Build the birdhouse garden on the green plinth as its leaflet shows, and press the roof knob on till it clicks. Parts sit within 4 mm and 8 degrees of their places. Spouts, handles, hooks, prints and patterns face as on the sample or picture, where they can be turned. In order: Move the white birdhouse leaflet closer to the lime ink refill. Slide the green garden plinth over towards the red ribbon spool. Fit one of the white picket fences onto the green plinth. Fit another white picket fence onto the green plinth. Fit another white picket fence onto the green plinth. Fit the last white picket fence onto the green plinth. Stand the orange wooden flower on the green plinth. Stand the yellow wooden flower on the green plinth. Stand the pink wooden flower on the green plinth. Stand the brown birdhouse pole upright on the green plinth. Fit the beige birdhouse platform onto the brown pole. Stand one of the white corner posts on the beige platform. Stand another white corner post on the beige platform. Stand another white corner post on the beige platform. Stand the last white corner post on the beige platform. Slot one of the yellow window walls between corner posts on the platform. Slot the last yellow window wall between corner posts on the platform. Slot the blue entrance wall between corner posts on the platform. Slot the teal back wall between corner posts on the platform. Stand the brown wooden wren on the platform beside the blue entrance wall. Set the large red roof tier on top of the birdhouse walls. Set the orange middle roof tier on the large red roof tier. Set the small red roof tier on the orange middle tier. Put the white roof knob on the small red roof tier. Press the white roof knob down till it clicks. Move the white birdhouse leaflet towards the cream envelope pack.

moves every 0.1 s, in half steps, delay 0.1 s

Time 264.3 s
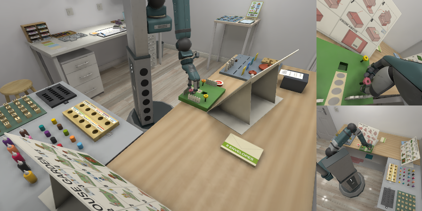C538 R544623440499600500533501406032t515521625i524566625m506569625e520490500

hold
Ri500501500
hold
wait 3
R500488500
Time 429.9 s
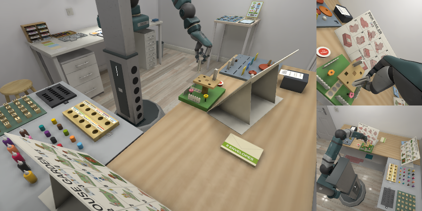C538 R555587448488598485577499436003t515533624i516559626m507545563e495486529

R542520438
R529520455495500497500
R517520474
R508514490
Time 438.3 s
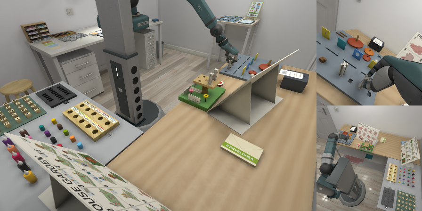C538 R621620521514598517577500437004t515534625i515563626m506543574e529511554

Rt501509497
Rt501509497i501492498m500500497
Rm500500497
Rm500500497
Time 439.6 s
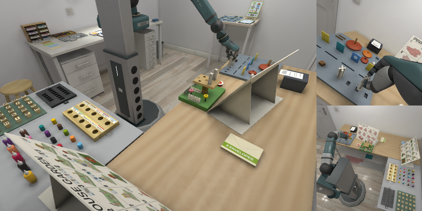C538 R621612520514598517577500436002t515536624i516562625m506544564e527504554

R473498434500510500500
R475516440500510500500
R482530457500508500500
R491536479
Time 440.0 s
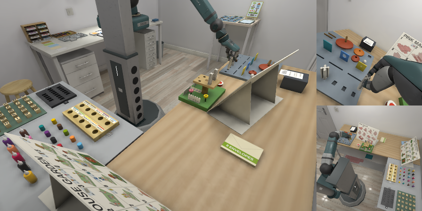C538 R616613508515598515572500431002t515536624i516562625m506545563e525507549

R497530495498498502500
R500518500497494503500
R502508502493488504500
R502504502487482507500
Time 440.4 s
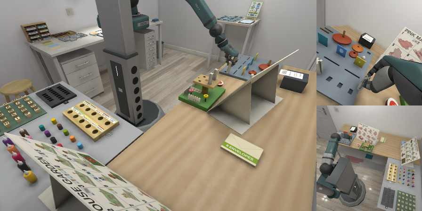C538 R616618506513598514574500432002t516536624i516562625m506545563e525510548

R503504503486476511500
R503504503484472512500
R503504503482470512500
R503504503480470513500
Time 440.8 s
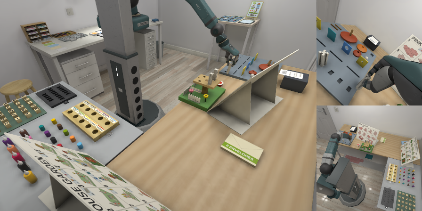C538 R616618506505600504584498446002t516536624i516562625m506545563e526511549

R503504503480470511500
R503504505479470509500
R503504505479470509500
R501504506479470509500
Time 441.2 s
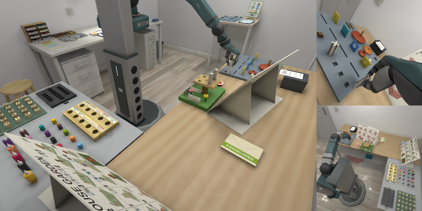C538 R617618507498600490594498466002t516536624i516562625m506545563e527512550

R501504506479472507500
R501504504480474504500
R501504504482478504500
R500504502486482503500
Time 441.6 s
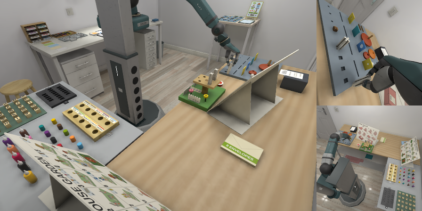C538 R617618507498597475599499486002t515536624i516562625m506545563e527511551

R500504502493490504500
R500502502497496503500
hold
hold
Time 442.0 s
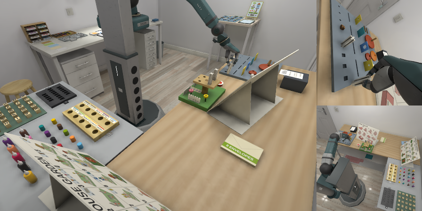C538 R617618507498596471600500492002t515536624i516562625m506545563e527511551

R498484500
R497464497
R487450486500504500500
R472450473502508500500
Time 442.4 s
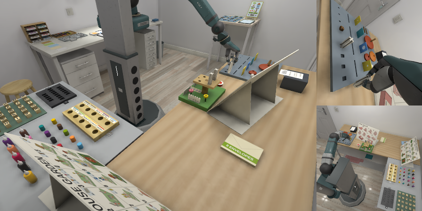C538 R617613506497595470600500492002t515536624i516562625m506545563e526506551

R453456453504516499500
R437462436506522499500
R425464426506524499500
R420464423506524501500t501507498i501491497
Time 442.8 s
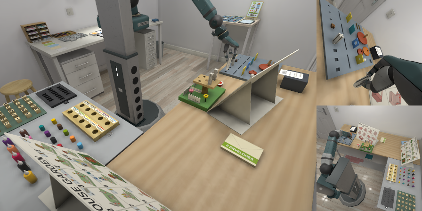C538 R606604496495596474598499480002t515536624i516562625m506545563e519496546

R419466421506526501500
R419466419506526499500
R419468419506526499500
R419472417506526499500
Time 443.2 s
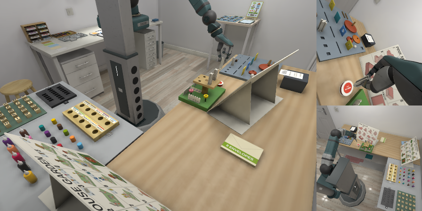C538 R589597480492598480593500462002t516536624i515561625m506545563e510489540

R417476418506528499500
R417478420506526499500
R425484426506524499500
R435490436503522497500
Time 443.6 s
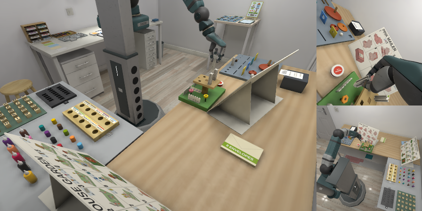C538 R572592464490599486584501445002t516536624i515561625m506545563e502486534

R453500455502514500500
R472508473502508500500
R485508487
R492504492500502500500
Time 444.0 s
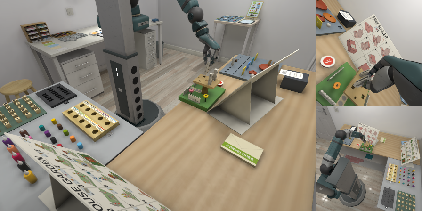C538 R564592456490599489578501437002t516536624i515561625m506545563e499486531

hold
hold
hold
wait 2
R497506507495502495500
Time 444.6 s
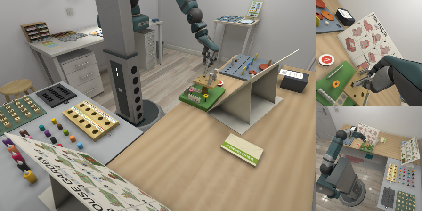C538 R563593455490599489577501437002t516536624i515561625m506545563e499487531

R496512511492502492500
R498514509494502493500
R498510502
R500510500
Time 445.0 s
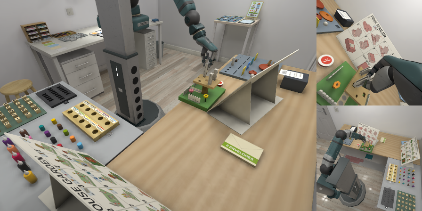C538 R563595456494599486577495436002t516536624i515561625m506545563e499486531

R500510500
R498510500
R498510498
R495512497
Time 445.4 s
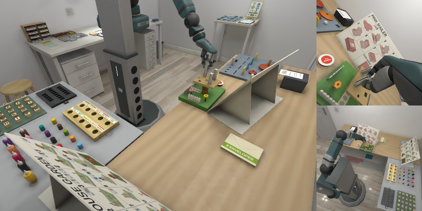C538 R563597456494599486577495436002t516536624i515561625m506545563e499487530

R495510497
R498506498
hold
R500504500500500500500
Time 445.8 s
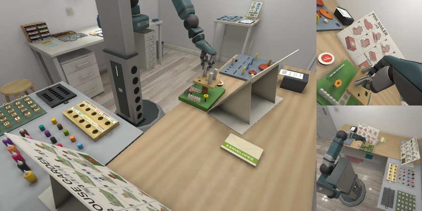C538 R562598456494599485576495436002t516535624i516561625m506545563e499488530

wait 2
R500502500t500504499i501496499
R500500500t500501500i500499500
Rt500498500i500502500
Rt500496500i500504500
Rt500491500i500507500m500500502
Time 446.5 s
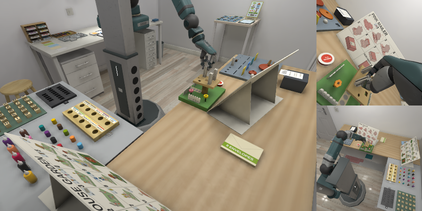C538 R562598456494599486576495436006t516533624i516563625m506545563e499488530

Rt500491500i500507500m500497504
Rt500494500i500503500m500498507
Rm500499507
R500496500m500501506
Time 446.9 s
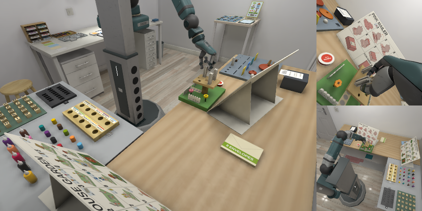C538 R562598456494599485576495436015t515525624i516569625m506542569e499488530

R500480500m500500502
R502464502m500500502
R514462515502500498500m500501502
R532468532503500495500m500501502
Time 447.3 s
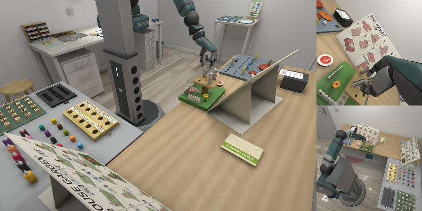C538 R563592457495599486576495436016t515525624i516568625m506543573e498484532

R553484554507498494500
R566498569508498492500
R573506580510498490500
R576508584510498490500
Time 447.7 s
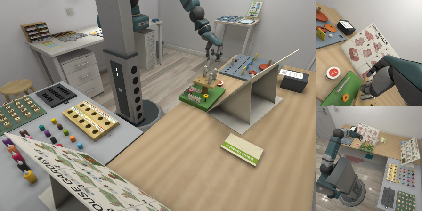C538 R576591470500600491577494436016t515525624i516568625m507543574e503483538

R576510584510498492500
R578512583510498492500
R578512583510498492500
R576514584510498492500
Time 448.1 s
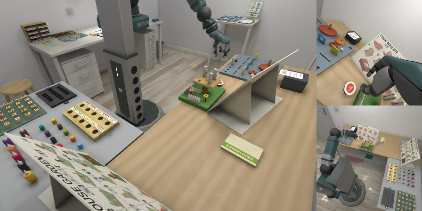C538 R592593488507600499577494437016t515525624i516568625m507543574e510485544

R574516584512498491500
R574520584512500491500
R574524584512500491500
R572528585511498494500
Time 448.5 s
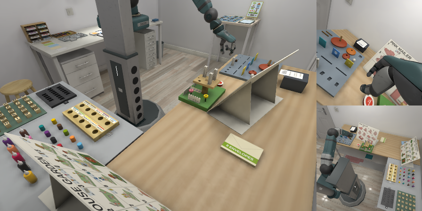C538 R608597505512599508577495437016t515525624i516568625m507543574e518490550

R571534583511498494500
R571536583513500493500
R569538581513500493500
R566538580511500494500
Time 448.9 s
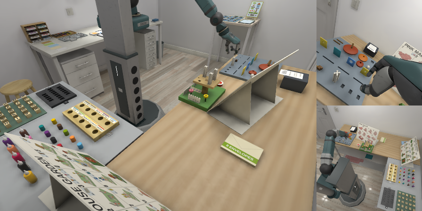C538 R623605523516597516578498437016t515525624i516568625m507543574e526500556

R559538571511500495500
R548538559509500496500
R533532540505500497500
R517524523503500497500
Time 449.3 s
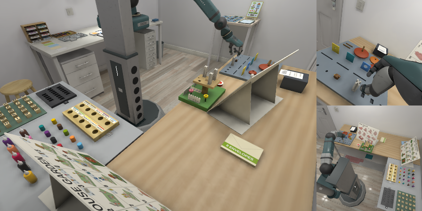C538 R633613535518596522578500437016t515525624i516568625m507543574e531511561

R506514511
R503508505
hold
hold
